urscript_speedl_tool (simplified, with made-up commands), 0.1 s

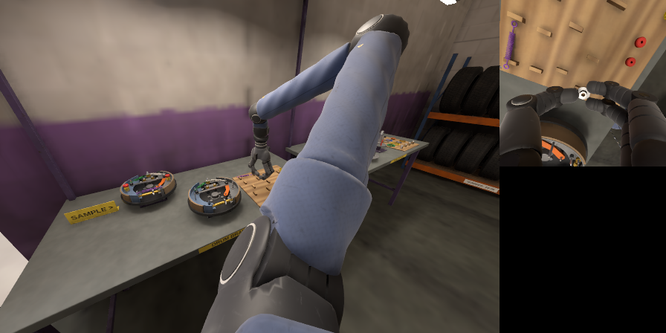R 57 473 800, 1 100 1, 76 0 -65, 11, tips 0 -18 159, 15 15 160, -15 16 160. Base. Head -76 27. Camera 577, 0 46 89, 100 0 0

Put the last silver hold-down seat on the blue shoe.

speedl(in_tool([-0.242, -0.086, -0.059, 0.00, 0.00, -0.04]), a=5)
rq_move(255)
set_thumb([0.000, 0.000, 0.000])
set_index([0.000, 0.000, 0.000])
set_middle([0.000, 0.000, 0.000])
set_base([0.000, 0.000, 0.00])
set_head([0.00, 0.00])
